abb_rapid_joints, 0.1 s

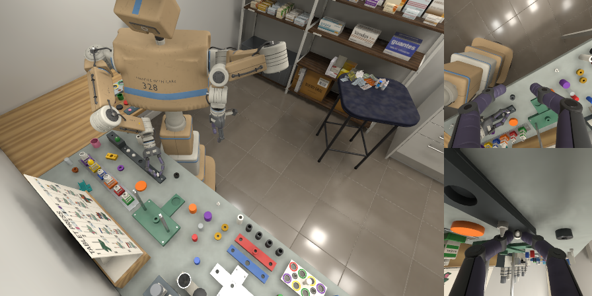R joints 73 -10 -145 105 -45 -74 94, 327 -67 29, 67 24 -70, -33 94 0, 10, tips 0 -15 147, 0 12 148. L joints 130 38 -113 135 -70 23 27, 285 246 301, 1 0 -100, 93 36 1, 37, tips 0 27 146, 0 -27 147. Torso joints 612. Base. Camera 944 227 1081, -60 4 -80, 2 100 4
T_ROB_R: MoveAbsJ [73.1,-9.8,-145.2,105.0,-45.4,-73.9,94.2], vmax, fine, tool0;
T_ROB_R: g_MoveTo 10.2;
T_ROB_R: Set_thumb [0.0,-14.7,147.0];
T_ROB_R: Set_index [0.0,12.1,147.6];
T_ROB_L: MoveAbsJ [129.6,37.6,-112.8,135.2,-70.0,22.7,26.7], vmax, fine, tool0;
T_ROB_L: g_MoveTo 37.3;
T_ROB_L: Set_thumb [0.0,27.2,146.0];
T_ROB_L: Set_index [0.0,-26.7,146.7];
Set_torso [612.5];
Set_base [0.0,0.0,0.0];

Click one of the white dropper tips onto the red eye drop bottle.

T_ROB_R: MoveAbsJ [73.4,-10.6,-146.3,104.6,-44.0,-73.0,94.4], vmax, fine, tool0;
T_ROB_R: g_MoveTo 0.3;
T_ROB_R: Set_thumb [0.0,-7.7,143.0];
T_ROB_R: Set_index [0.0,2.1,142.6];
T_ROB_L: MoveAbsJ [129.6,37.6,-112.8,135.2,-70.0,22.8,26.7], vmax, fine, tool0;
T_ROB_L: g_MoveTo 37.4;
T_ROB_L: Set_thumb [0.0,26.6,145.9];
T_ROB_L: Set_index [0.0,-26.7,146.6];
